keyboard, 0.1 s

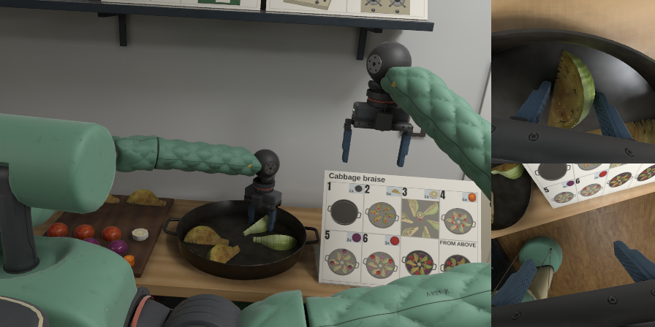R 300 326 915, 0 100 0, 100 0 -9, 110. L 85 687 1253, 0 100 0, 84 0 -54, 62. Camera 705, 2 36 93, 100 -5 0

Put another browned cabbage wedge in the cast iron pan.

L> a1 r12
